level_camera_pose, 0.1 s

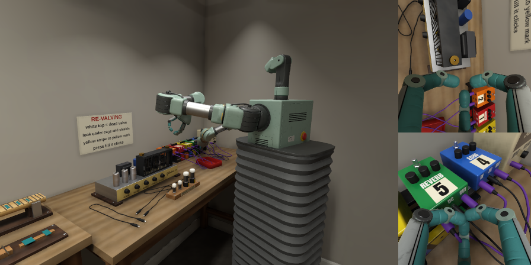R 8 407 1677, -21 54 81, 89 46 -7, 0, tips 0 -6 129, 9 3 134, -8 4 134. L -150 220 1226, -58 82 3, -81 -58 4, 19, tips 0 18 132, 16 -9 132, -15 -9 132. Base. Camera 482, 0 17 98, 100 -1 0
R502602669479554581589546493000t500500500i500500500m500500500 L463555556442582503419442504019t500500500i500500500m500500500 B500500500

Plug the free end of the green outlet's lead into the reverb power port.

R499600670478554582589546493010t500509493i475487477m525487476 L462555556442582503418442504020
